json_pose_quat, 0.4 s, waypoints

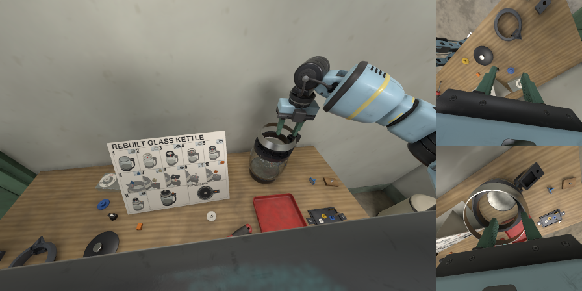R 490 -309 274, 1 -2 -100, -25 -97 1, 47. L 318 522 303, -2 0 -100, 80 61 -2, 50. Base. Camera 102 -9 637, 69 -8 -72, -12 -99 0
{"right": {"position": [0.490, -0.309, 0.274], "rotation": [0.007, 0.992, -0.128, 0.007], "gripper": 0.047}, "left": {"position": [0.318, 0.522, 0.303], "rotation": [0.009, -0.444, -0.896, 0.004], "gripper": 0.050}, "base": [0.000, 0.000, 0.000]}

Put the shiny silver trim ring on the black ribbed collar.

{"right": {"position": [0.448, -0.405, 0.294], "rotation": [0.009, 0.908, -0.418, 0.006], "gripper": 0.046}, "left": {"rotation": [0.006, -0.447, -0.895, 0.005]}, "base": [0.000, 0.000, -0.001]}
